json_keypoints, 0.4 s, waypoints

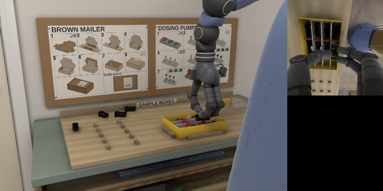R 542 -95 85, 0 1 -100, -100 6 0, 14, tips 0 -21 159, 15 15 160, -15 15 161. Base. Camera -125 426 364, 88 -41 -25, -42 -91 -1
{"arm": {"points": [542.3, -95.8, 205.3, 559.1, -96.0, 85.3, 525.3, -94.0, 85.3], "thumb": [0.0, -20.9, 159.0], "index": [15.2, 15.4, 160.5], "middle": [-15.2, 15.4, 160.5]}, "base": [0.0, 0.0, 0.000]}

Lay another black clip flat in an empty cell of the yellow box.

{"arm": {"points": [542.7, -93.9, 188.6, 551.4, -93.9, 68.5, 531.5, -92.5, 68.7], "thumb": [0.0, -14.5, 155.3], "index": [15.2, 10.0, 157.8], "middle": [-15.2, 10.0, 157.9]}, "base": [-0.1, 0.2, 0.000]}
